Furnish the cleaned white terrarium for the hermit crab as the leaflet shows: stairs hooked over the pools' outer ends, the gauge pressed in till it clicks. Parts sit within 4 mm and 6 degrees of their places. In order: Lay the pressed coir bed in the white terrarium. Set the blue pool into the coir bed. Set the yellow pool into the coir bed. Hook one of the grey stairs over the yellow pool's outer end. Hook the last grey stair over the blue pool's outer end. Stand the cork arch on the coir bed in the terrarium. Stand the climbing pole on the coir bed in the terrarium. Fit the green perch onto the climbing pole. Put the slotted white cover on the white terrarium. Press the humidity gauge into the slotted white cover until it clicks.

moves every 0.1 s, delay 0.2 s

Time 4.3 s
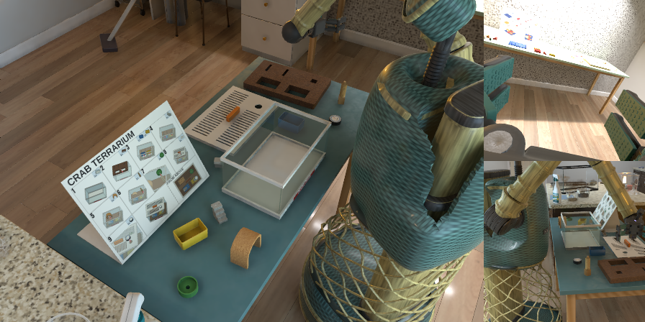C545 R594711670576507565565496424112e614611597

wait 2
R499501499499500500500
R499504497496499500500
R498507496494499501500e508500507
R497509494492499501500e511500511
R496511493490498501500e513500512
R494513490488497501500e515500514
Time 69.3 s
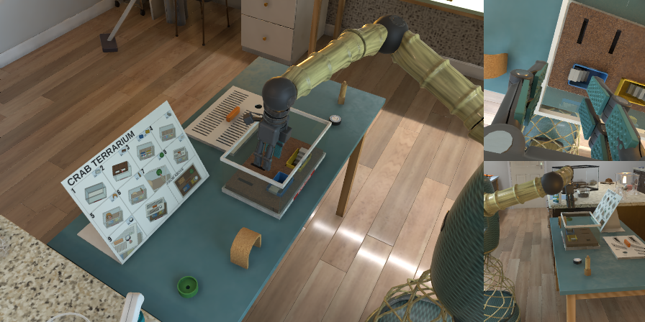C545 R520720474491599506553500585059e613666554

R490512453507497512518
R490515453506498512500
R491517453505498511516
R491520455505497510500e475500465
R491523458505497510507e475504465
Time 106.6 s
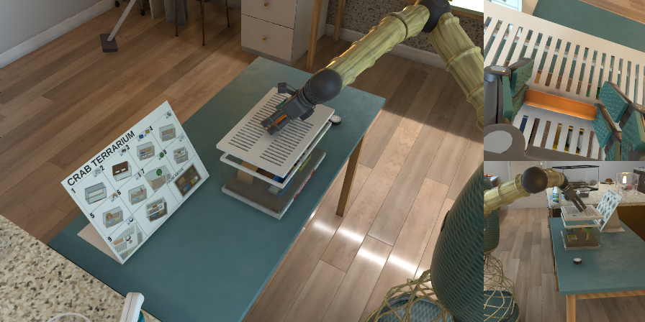C545 R528718513448579533553499585080e648659573

hold
hold
R500503500
R500508500
R500509499
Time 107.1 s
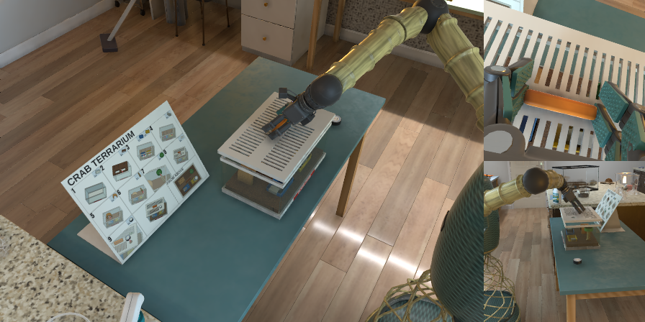C545 R528720512449579533553500585080e648660573

R500508499
R500507499
R500507499
R500508499
R501507500
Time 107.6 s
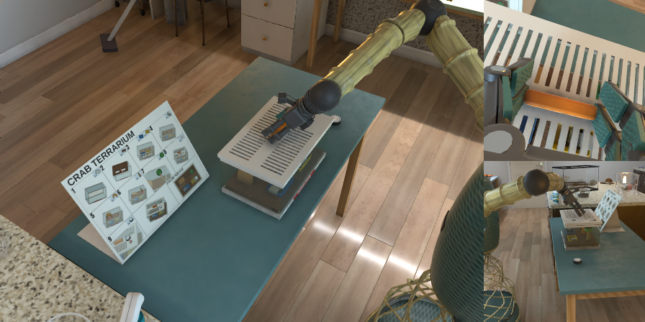C545 R528725512448579533553500585080e647662574

R501504500
hold
hold
R500500499500500500515
hold
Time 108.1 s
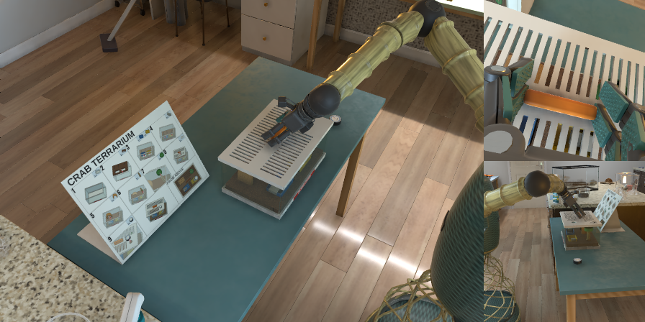C545 R528728512448579533553500585080e646663574

hold
hold
hold
hold
R502492499
R504483498
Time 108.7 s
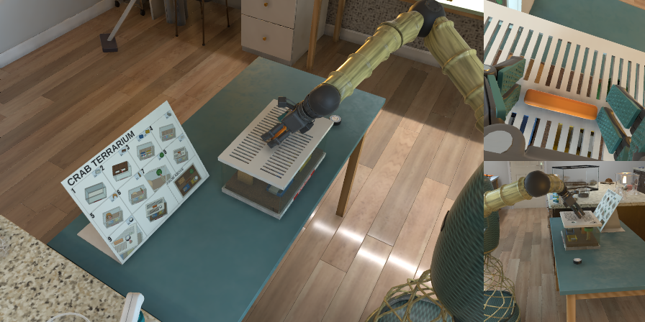C545 R528728512448579533553500585095e646663574

R506469498
R509460502500500499495
R518465514e529491508
R528476527499499499492e543502516
R534492536e550510519
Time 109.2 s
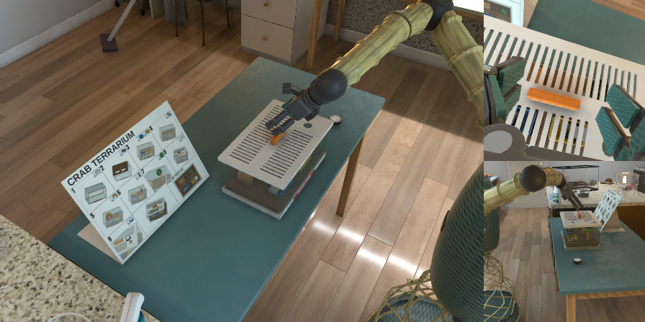C545 R532714513449579533553499585090e650657573

R536502537499499499497e551516519
R535508536500499499500e551520518
R536511537500499499497e552521515
R536514537e552523513
R535515536499499499500e551526510
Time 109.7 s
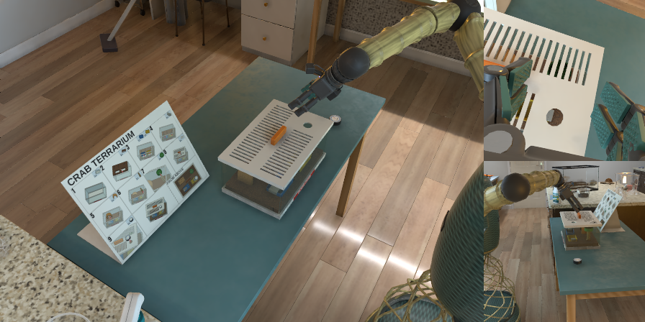C545 R551712532449580531551500586080e677663583

R534517535
R534519535500499499495
R533521534
R532523533500500499500
R531527531
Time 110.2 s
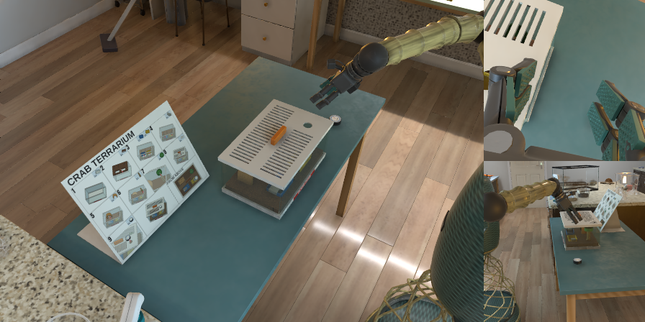C545 R571722552449581529549500587074e706677587

R530529530500499499500
R529532530
R527533528500500499497
R524536525
R519535521
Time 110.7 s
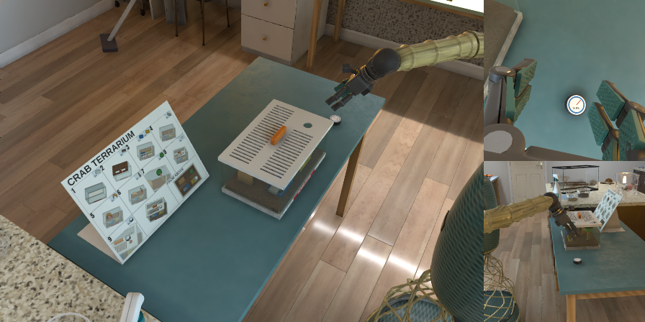C545 R588738570450582528549500587074e731693585

R509528514500500500500
R500520506
R497510501
hold
hold
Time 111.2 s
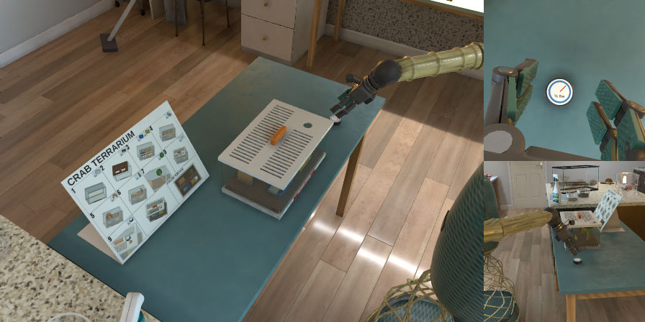C545 R594753578450582528548500588071e742701582

hold
hold
R499499499
hold
hold
hold
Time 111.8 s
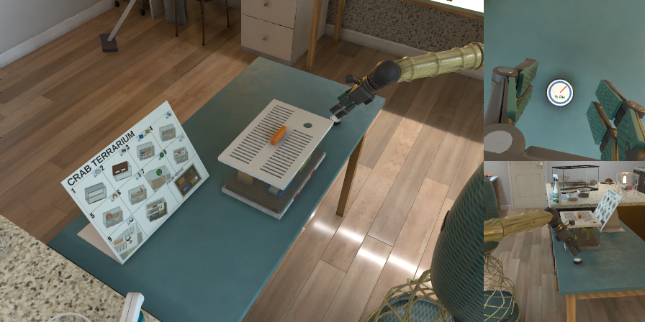C545 R593753578450582528549500587071e741700582

R498504501
R496510502500499500500
R494517503
R493522504
R494519504500499500500
R496513502
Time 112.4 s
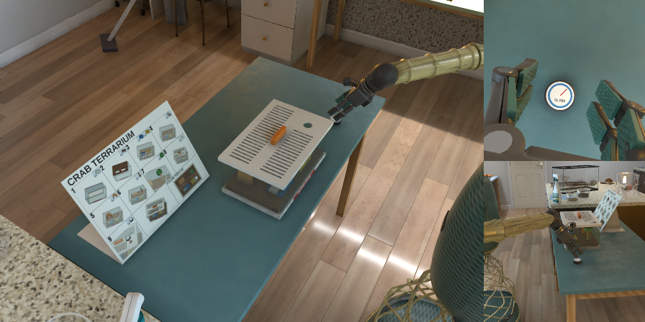C545 R592758579450582527548500588071e739700583

R497509501
R497507501
hold
hold
R500499499500500500468
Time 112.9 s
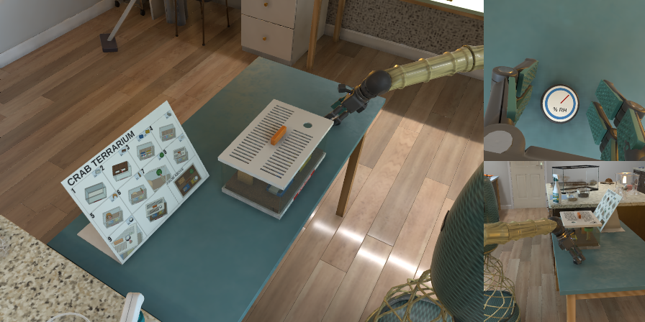C545 R589765580450582527547500588071e736700584

hold
hold
hold
R500500499
hold
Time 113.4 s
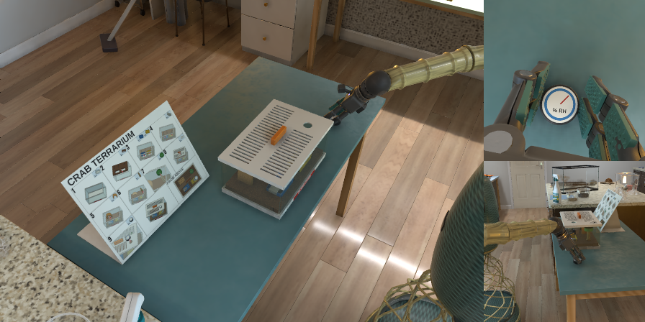C545 R589765580450582527547500588046e736700584

R500500499500500500492
hold
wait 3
R500493500
R499484499
R497471495500501500500
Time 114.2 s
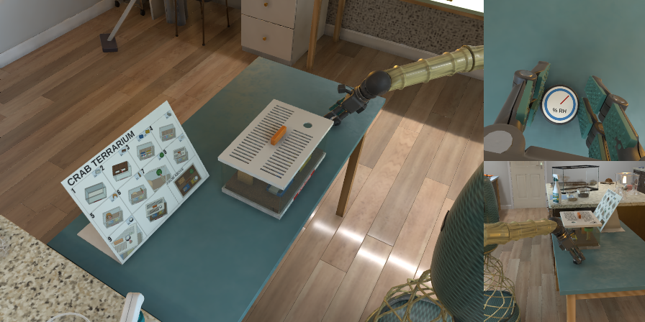C545 R589765580450582527547500588046e736700584

R494462491e495495502
R490458486500502500500
R487458481500503500500
R484458477501503500500
R482460474500503500500
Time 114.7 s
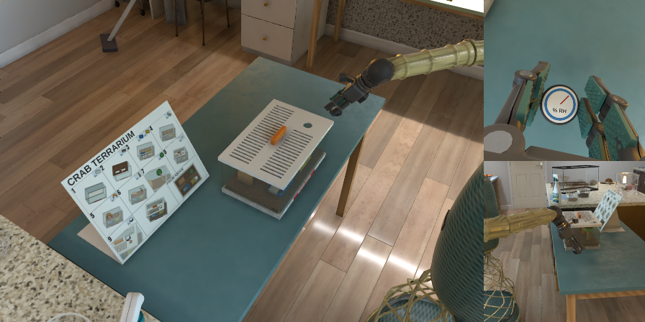C545 R587749577450582527549500587046e734697585

R480463472500504500500
R479467470500504499500
R478469467500504500500
R477472466500505500500
R476475464500505500500
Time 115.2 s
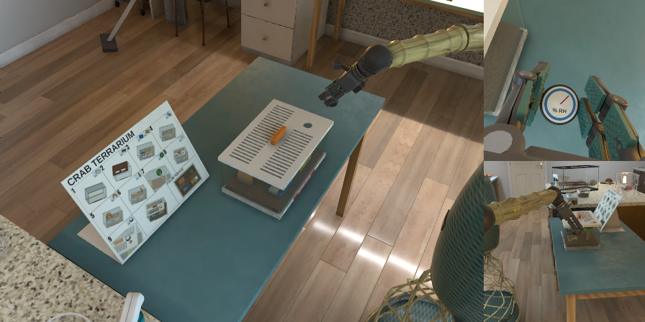C545 R577728562453582531554500584046e717685587

R474479463500504500500
R474483461500504500500
R474489460500504500500
R474499462500503500500
R477508466500502500500
